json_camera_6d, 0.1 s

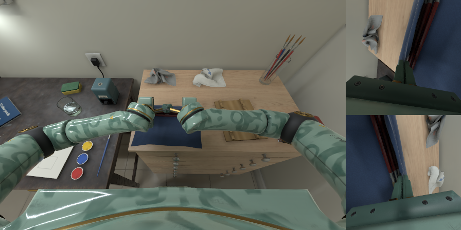R 58 -23 564, 0 -16 99, 1 -99 -16, 2. L -95 -26 567, 1 -16 99, 0 99 16, 2. Base. Head 0 58. Camera 1339, 0 -53 -85
{"right": {"position": [0.058, -0.023, 0.564], "rotation": [-1.000, -0.006, 0.002, 0.005, -0.988, -0.155], "gripper": 0.002}, "left": {"position": [-0.095, -0.026, 0.567], "rotation": [1.000, 0.006, -0.007, -0.005, 0.986, 0.164], "gripper": 0.002}, "base": [0.000, 0.000, 0.000], "head": [0.001, 1.013]}

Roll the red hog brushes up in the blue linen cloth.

{"right": {"position": [0.058, -0.014, 0.562], "rotation": [-1.000, -0.006, 0.001, 0.006, -0.978, -0.210], "gripper": 0.003}, "left": {"position": [-0.095, -0.017, 0.566], "rotation": [1.000, 0.007, -0.006, -0.005, 0.974, 0.226], "gripper": 0.003}, "base": [0.000, 0.000, 0.000], "head": [0.001, 1.013]}
